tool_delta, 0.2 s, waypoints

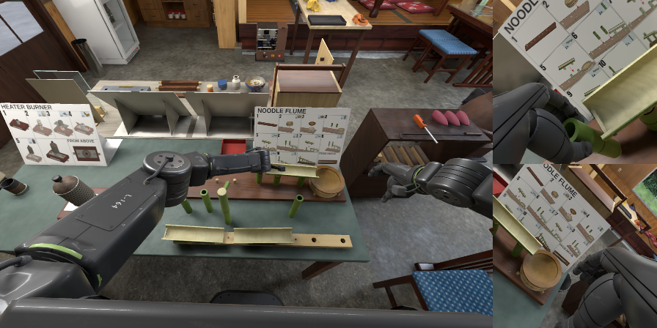R 377 479 284, 0 100 0, 2 0 100, 72, tips 13 -3 105, 18 81 106, 3 82 106, -11 82 102, -23 82 89. L 56 655 473, -1 100 1, -3 1 -100, 20, tips 12 -21 105, 18 -54 105, 4 -54 105, -11 -48 102, -23 -50 91. Base. Camera 769, 0 80 60, 100 0 0

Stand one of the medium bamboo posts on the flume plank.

R500500500t500500500i500500500m500500500r500500500l500500500 L500500508500500500485t501486497i499510497m500504499r500499500l500499500 B500500500
